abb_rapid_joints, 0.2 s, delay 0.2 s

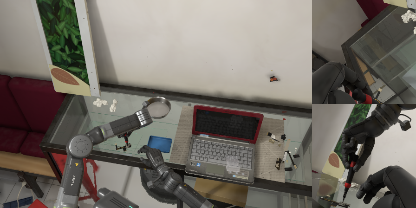R joints 47 32 -61 110 4 -22 71, 501 55 51, 39 72 -57, 62 26 74, 20, tips 15 29 125, 24 64 126, 6 64 125, -10 40 66, -21 39 60. L joints 115 6 -120 62 94 -106 131, 566 150 113, 4 5 -100, -7 -100 -5, 9, tips 15 -34 124, 23 -59 126, 6 -56 125, -10 -43 56, -22 -42 51. Torso joints 371. Camera -336 -265 1422, 64 18 -75, 21 -98 -5
T_ROB_R: MoveAbsJ [46.6,32.0,-61.0,109.8,3.5,-21.8,71.2], vmax, fine, tool0;
T_ROB_R: g_MoveTo 19.9;
T_ROB_R: Set_thumb [14.8,29.3,124.6];
T_ROB_R: Set_index [23.7,64.2,125.6];
T_ROB_R: Set_middle [6.1,64.1,125.4];
T_ROB_R: Set_ring [-10.1,40.2,66.0];
T_ROB_R: Set_little [-21.4,39.1,59.5];
T_ROB_L: MoveAbsJ [115.1,6.3,-119.9,61.8,93.6,-105.9,130.7], vmax, fine, tool0;
T_ROB_L: g_MoveTo 8.7;
T_ROB_L: Set_thumb [15.1,-34.1,124.2];
T_ROB_L: Set_index [23.1,-59.0,126.2];
T_ROB_L: Set_middle [5.6,-56.5,124.8];
T_ROB_L: Set_ring [-10.1,-42.6,55.9];
T_ROB_L: Set_little [-21.8,-41.7,51.0];
Set_torso [371.4];

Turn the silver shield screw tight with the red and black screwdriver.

T_ROB_R: g_MoveTo 19.6;
T_ROB_R: Set_thumb [15.0,29.3,124.6];
T_ROB_R: Set_middle [6.9,64.0,125.2];
T_ROB_R: Set_ring [-10.1,40.2,66.6];
T_ROB_R: Set_little [-20.7,38.7,59.6];
T_ROB_L: MoveAbsJ [115.2,6.6,-119.9,62.1,93.5,-105.9,130.7], vmax, fine, tool0;
T_ROB_L: g_MoveTo 0.0;
T_ROB_L: Set_thumb [18.1,-55.1,117.1];
T_ROB_L: Set_index [20.8,-42.6,120.0];
T_ROB_L: Set_middle [5.6,-52.3,122.8];
T_ROB_L: Set_little [-21.4,-41.7,51.0];
